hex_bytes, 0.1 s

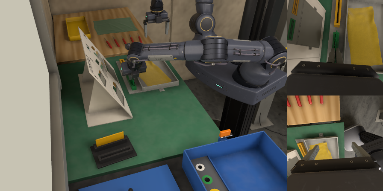R 63 641 1408, 0 100 0, 96 0 28, 110. L -68 730 1104, -14 86 48, 96 0 29, 3. Base. Camera 783, -1 61 79, 100 1 0

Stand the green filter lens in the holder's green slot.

8008008008008008000007F680181B800800800FFF800800800
